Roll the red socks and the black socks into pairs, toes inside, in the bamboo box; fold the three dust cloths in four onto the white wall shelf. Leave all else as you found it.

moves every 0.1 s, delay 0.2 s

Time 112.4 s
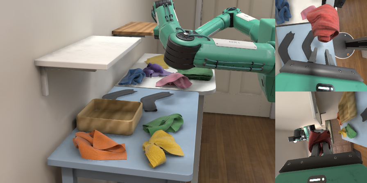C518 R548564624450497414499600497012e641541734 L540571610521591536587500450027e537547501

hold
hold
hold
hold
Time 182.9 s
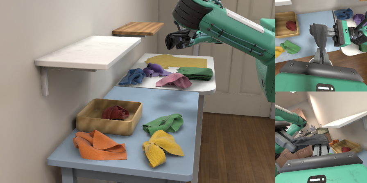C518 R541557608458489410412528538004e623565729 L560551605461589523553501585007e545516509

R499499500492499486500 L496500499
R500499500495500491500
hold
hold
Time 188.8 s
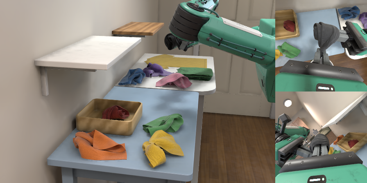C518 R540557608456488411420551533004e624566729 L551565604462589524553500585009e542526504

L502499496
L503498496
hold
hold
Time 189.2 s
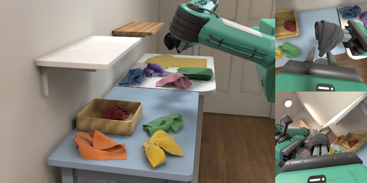C518 R540557609456488411420551532004e624566730 L551565603462590523553501585040e542526503

hold
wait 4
L505493496500500500503
L509486494500500500506
L513477492
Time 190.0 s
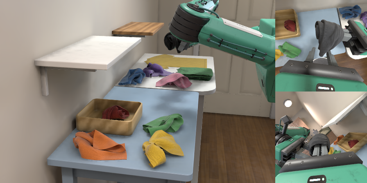C518 R540557609456488411421551532004e624566729 L552564602462590523553501585043e542525503

L515472492501500500504
L514472493
L510475495500501500505
L505480498499506499500e504492497
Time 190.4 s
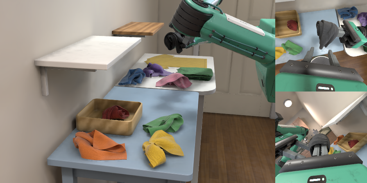C518 R540557608456488411420551532004e624566729 L557554599462590524553500585050e544520502

L501484500498513499505
L499487501498516499500
L497488502498516498505
L495488503498516498500
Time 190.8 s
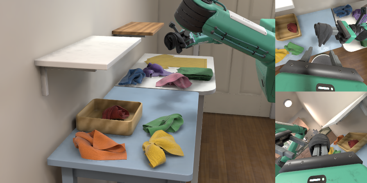C518 R540557609456488411420551532004e624566729 L558547600467591527565501576060e545518500

L494489503498517499505
L493490503498517499500
L493491503498516499505
L492492503498516499500
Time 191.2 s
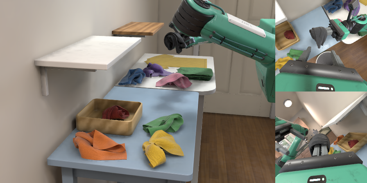C518 R540557609456488411420551532004e624566729 L555542601478592531584501555075e544521500

L492493503498516499505
L492496502498516498500
L492497501499517498503
L493498500499517499500
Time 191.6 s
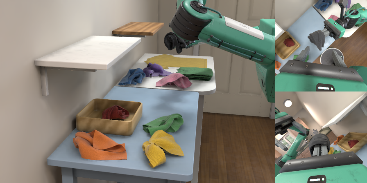C518 R540557609456488411420551532004e624566729 L552540603486594532593501536080e542525502

L493500499499516500503
L492500499499516501500
L492500498499516501504e497509501
L491501498499517500500e498507501
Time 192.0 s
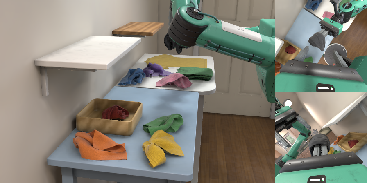C518 R540557609456488411420551532004e624566729 L547540603496594533600501509090e541529503

L491501497499517500503
L490502496499517500500
L490503495499516500503
L489504495500516500500
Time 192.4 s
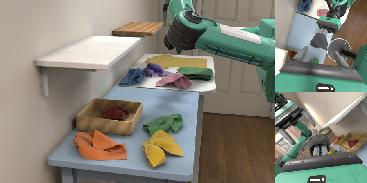C518 R540557609456488411420551532004e624566730 L543540602505595532599501484096e540532503

L489505495500516500504
L489506494499517500500
L490506494499516501500e499503501
L494504496499510501500e500499499
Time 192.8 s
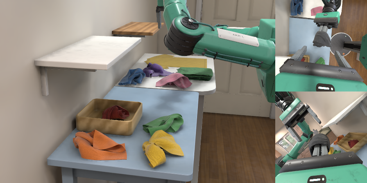C518 R540557608456488411420551532004e624566730 L539543600511595529593500463100e539537504

L498501498e501497498
L501500499500500500500
hold
L502499500500500500503
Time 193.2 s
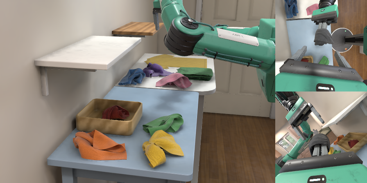C518 R540557609456488411420551532004e624566730 L537544600513595527589500455100e539536504

L506503504498500501500
L511507509496500503503
L512509511494499503500e501490513
L511510509494500503504e503484510
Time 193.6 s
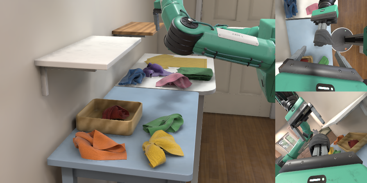C518 R540557608456488411420551532004e624566730 L539546602511597524589501455106e539535506

L508511505495500503500e503487507
L505513502495500503500
L503516500495500502500
L501518499496500502500
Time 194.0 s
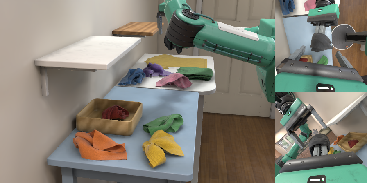C518 R540557609456488411420551532004e624566730 L542551605508598516590500456110e540530509

L500519497497500502500
L500520497497500502500
L500516497497500502500
L500511498497500502484
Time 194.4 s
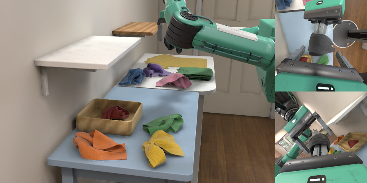C518 R540557609456488411420551532004e624566729 L542559605505599511590500455110e539533510

L500506498
L500502499499500500470
L499499500
L498499500500500500490
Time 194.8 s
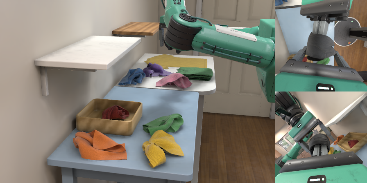C518 R540557609456488411420551532004e624566730 L541563605503600508590500455076e539534511

L497499501500500500490
L496500501500500500490
L496500502500500500490
L496499502500500500490
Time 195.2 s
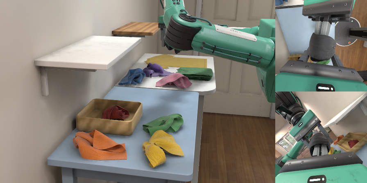C518 R540557609456488411420551532004e624566730 L539563605504600507590500456056e539534512

L498499501501500500490
L499499499501500501490
L500499498500500501497
L501499499
